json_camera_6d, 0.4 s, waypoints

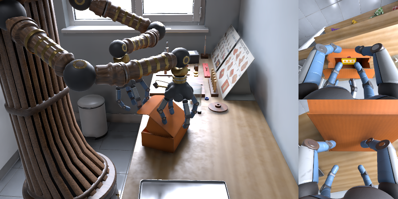R 131 82 1284, 2 89 46, 93 -18 31, 111, tips 0 -66 179, 65 0 179, 0 65 179, -65 0 179. L -64 24 1391, 28 90 34, -33 -24 91, 65, tips 0 43 179, 42 0 178, 0 -42 179, -43 1 179. Base. Camera 799, -3 -89 -45
{"right": {"position": [0.131, 0.082, 1.284], "rotation": [-0.363, -0.418, 0.833, 0.932, -0.185, 0.313], "gripper": 0.111, "thumb": [0.000, -0.066, 0.179], "index": [0.065, 0.000, 0.179], "middle": [0.000, 0.065, 0.179], "ring": [-0.065, 0.000, 0.179]}, "left": {"position": [-0.064, 0.024, 1.391], "rotation": [-0.902, 0.365, -0.230, -0.330, -0.240, 0.913], "gripper": 0.065, "thumb": [0.000, 0.043, 0.179], "index": [0.042, 0.000, 0.178], "middle": [0.000, -0.042, 0.179], "ring": [-0.043, 0.001, 0.179]}, "base": [0.000, 0.000, 0.000]}

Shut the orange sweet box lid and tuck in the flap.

{"right": {"position": [0.131, 0.083, 1.284], "rotation": [-0.360, -0.419, 0.834, 0.933, -0.186, 0.309], "gripper": 0.112, "thumb": [0.000, -0.067, 0.180], "index": [0.065, 0.000, 0.179], "middle": [0.000, 0.065, 0.179], "ring": [-0.065, 0.000, 0.179]}, "left": {"position": [-0.056, 0.046, 1.399], "rotation": [-0.881, 0.425, -0.210, -0.310, -0.182, 0.933], "gripper": 0.067, "thumb": [0.000, 0.043, 0.179], "index": [0.043, 0.000, 0.179], "middle": [0.000, -0.043, 0.179], "ring": [-0.043, 0.000, 0.179]}, "base": [0.000, 0.000, 0.000]}
